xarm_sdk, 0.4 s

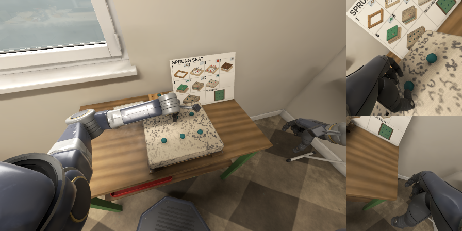R 447 -392 165, 0 0 -100, 100 7 0, 54, tips 15 0 124, 15 94 125, 6 44 75, -10 41 66, -21 39 59. L 536 86 97, 5 1 -100, -99 -10 -5, 20, tips 18 -22 108, 17 -70 108, 6 -43 74, -10 -40 66, -21 -39 59. Base. Head 11 50. Camera 108 14 610, 63 13 -77, 19 -98 0
right.set_servo_cartesian([446.8, -392.2, 165.4, -180.0, -0.3, 94.0])
right.set_gripper_position(482)
right.move_thumb(14.7, -0.5, 124.2)
right.move_index(14.9, 94.4, 125.1)
right.move_middle(6.2, 43.5, 74.5)
right.move_ring(-9.5, 40.7, 66.0)
right.move_little(-21.3, 39.4, 59.4)
left.set_servo_cartesian([535.5, 86.0, 97.3, -177.1, 0.0, -84.3])
left.set_gripper_position(178)
left.move_thumb(18.0, -21.7, 107.9)
left.move_index(16.9, -70.1, 107.6)
left.move_middle(6.4, -43.4, 74.4)
left.move_ring(-9.6, -40.0, 65.7)
left.move_little(-21.3, -39.4, 59.1)
base.move(0.0, 0.0, 0.0)
head.move(11.2, 49.8)

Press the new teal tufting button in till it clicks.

right.set_servo_cartesian([447.5, -392.1, 164.8, -180.0, -0.3, 94.0])
right.set_gripper_position(481)
right.move_index(14.9, 94.6, 125.1)
right.move_middle(6.2, 43.5, 74.6)
right.move_ring(-9.6, 40.4, 65.4)
right.move_little(-20.9, 39.4, 58.6)
left.set_servo_cartesian([531.3, 85.5, 79.9, -177.2, 0.1, -84.3])
left.set_gripper_position(168)
left.move_thumb(17.3, -23.2, 106.5)
left.move_index(17.3, -70.4, 107.6)
left.move_middle(6.4, -43.5, 74.5)
left.move_ring(-9.7, -39.9, 65.3)
left.move_little(-21.3, -39.7, 59.1)
base.move(0.2, 0.0, 0.0)
